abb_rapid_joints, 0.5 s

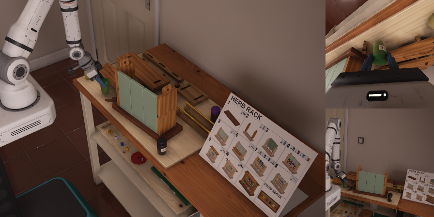R joints -14 39 140 -142 28 0, 469 36 85, 43 -19 -88, 40 92 0, 41. Torso joints 598. Base. Camera -298 -1443 1310, 46 61 -65, 80 -61 0
MoveAbsJ [-13.8,39.4,140.4,-142.2,27.6,-0.4], vmax, fine, tool0;
g_MoveTo 40.9;
Set_torso [597.7];
Set_base [0.0,0.0,0.0];

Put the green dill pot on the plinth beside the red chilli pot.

MoveAbsJ [-8.5,32.9,128.1,-101.4,23.9,-31.7], vmax, fine, tool0;
g_MoveTo 31.4;
Set_base [-0.2,0.0,0.0];
